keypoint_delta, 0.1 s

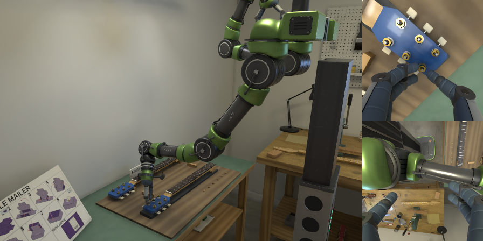R 435 -75 1463, 12 98 -13, -83 17 54, 90, tips 0 -54 146, 12 53 147, -12 53 147. L -155 728 1210, 0 100 0, -2 0 -100, 13, tips 0 16 145, 12 -15 147, -12 -15 146. Base. Camera 1672, 0 27 96, 100 -1 0

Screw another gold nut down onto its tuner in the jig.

R500500500504499497497501502t500500500i500500500m500500500 L501512500514500508487500493t500500500i500501500m500500500 B500500500
